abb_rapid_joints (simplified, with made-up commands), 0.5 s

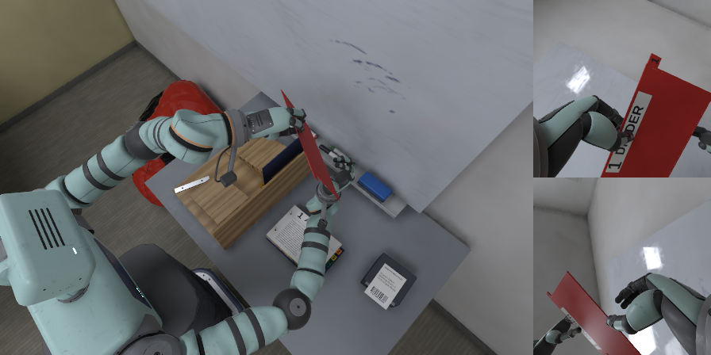R joints 71 36 -58 58 -71 -102 -35, 615 -195 1226, -32 34 88, 78 -44 45, 22, tips 13 22 105, 18 57 105, 3 57 105. L joints 116 12 -32 68 59 -99 60, 567 -136 1370, 63 -9 -77, -66 46 -59, 0, tips 13 -33 103, 17 -43 105, 3 -42 105. Torso joints 230. Base. Camera 308 -381 1872, 26 37 -89, 73 -68 -8
T_ROB_R: MoveAbsJ [71.4,36.4,-58.0,57.9,-71.0,-101.8,-34.8], v10, fine, tool0;
T_ROB_R: g_MoveTo 22.3;
T_ROB_R: Set_thumb [13.0,21.9,104.7];
T_ROB_R: Set_index [17.6,56.8,105.5];
T_ROB_R: Set_middle [3.2,56.8,104.8];
T_ROB_L: MoveAbsJ [116.0,12.3,-32.0,67.7,59.2,-98.9,59.6], v10, fine, tool0;
T_ROB_L: g_MoveTo 0.0;
T_ROB_L: Set_thumb [12.8,-33.0,103.4];
T_ROB_L: Set_index [16.7,-42.8,104.9];
T_ROB_L: Set_middle [3.2,-42.4,104.7];
Set_torso [230.2];
Set_base [0.0,0.0,0.0];

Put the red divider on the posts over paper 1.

T_ROB_R: MoveAbsJ [73.6,39.4,-60.2,64.4,-67.6,-99.8,-40.5], v80, fine, tool0;
T_ROB_R: g_MoveTo 7.1;
T_ROB_R: Set_thumb [13.1,30.7,104.7];
T_ROB_R: Set_index [17.6,48.3,105.6];
T_ROB_R: Set_middle [3.2,49.3,105.6];
T_ROB_L: MoveAbsJ [115.9,12.3,-32.0,67.7,59.2,-98.8,59.6], v10, fine, tool0;
T_ROB_L: g_MoveTo 0.2;
T_ROB_L: Set_thumb [13.5,-47.7,97.5];
T_ROB_L: Set_index [16.5,-34.3,101.4];
T_ROB_L: Set_middle [3.6,-38.0,102.5];
